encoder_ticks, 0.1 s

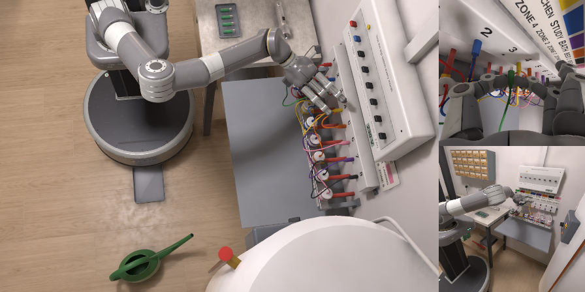R joints -18 66 82 103 70 -70 -40, 381 705 281, 49 71 -52, 71 2 70, 8, tips 0 -19 157, 30 95 176, 0 13 160, -30 95 176. Torso joints 736. Base. Camera 955 191 1597, -30 9 -95, 11 99 6
1845,2803,2983,3218,2845,1256,1596,8,0,-19,157,30,95,176,0,13,160,-30,95,176,736,0,0,2048

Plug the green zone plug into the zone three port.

1822,2819,2964,3198,2818,1264,1600,0,0,-13,155,30,95,176,0,3,155,-30,96,176,736,0,0,2048
